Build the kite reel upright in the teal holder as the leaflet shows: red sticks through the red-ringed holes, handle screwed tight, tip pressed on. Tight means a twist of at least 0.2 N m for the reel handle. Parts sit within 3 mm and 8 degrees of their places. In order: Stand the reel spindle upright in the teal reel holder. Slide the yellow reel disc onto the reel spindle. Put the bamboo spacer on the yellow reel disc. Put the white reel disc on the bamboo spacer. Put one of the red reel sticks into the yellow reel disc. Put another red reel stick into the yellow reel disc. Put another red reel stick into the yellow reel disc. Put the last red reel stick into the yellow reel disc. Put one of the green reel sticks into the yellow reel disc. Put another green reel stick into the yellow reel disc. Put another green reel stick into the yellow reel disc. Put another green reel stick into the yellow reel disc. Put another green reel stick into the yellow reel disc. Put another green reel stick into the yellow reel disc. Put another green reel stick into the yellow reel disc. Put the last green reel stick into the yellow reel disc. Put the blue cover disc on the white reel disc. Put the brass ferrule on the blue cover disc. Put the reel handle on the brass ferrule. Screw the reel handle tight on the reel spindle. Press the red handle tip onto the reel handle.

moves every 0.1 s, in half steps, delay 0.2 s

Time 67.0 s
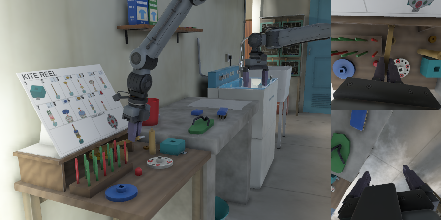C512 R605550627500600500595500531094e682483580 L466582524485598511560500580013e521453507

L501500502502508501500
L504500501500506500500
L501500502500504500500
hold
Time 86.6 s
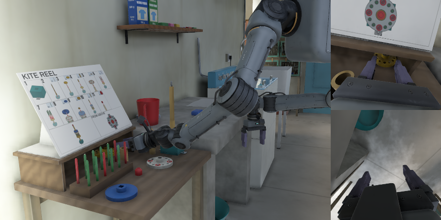C512 R605625627500600500595500531094e682558580 L446597558413525543545500590051e549538482

L462510519
L461510521
L462512519
L462510519
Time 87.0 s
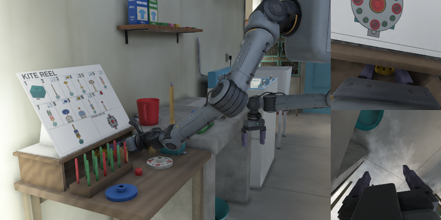C512 R605625627500600500595500531094e682558580 L439599562413525543545500590051e544540490

L467512516
L474514514
L485510508
hold
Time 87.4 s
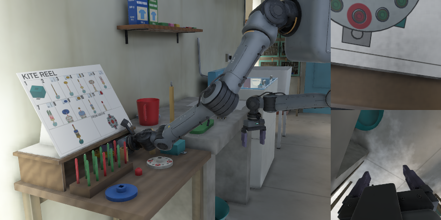C512 R605625627500600500595500531094e682558580 L430601566413525543545500590051e539542499

hold
L501500498500500500460
L500498500500500500460
L500500500500500500460
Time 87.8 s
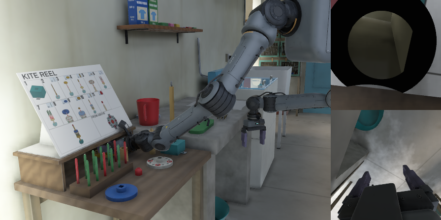C512 R605625627500600500595500531094e682558580 L427603568413525543545500590051e538542502

L500500500500500500460
L500500500500500500469
hold
L502500499
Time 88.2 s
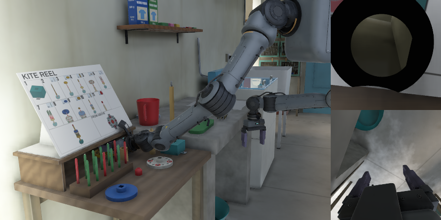C512 R605625627500600500595500531094e682558580 L427603567413525543545500590030e538542502

L515496492500498500500
L529490485502496501500
L539492479502496501500
L541494478501496502500
L541492478501496502500
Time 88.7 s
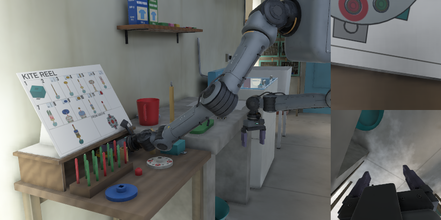C512 R605625627500600500595500531094e682558580 L431602566413525542543500590030e540542498

L541492478502496501500e534504468
L541492478502496501500e533502470
L543492478
L541490478
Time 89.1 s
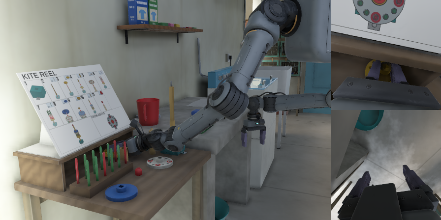C512 R605625627500600500595500531094e682558580 L440600561411524539540499591030e547542490

L539486477500502500500
L540484482
L539480488500504500500
L539476492500504500500
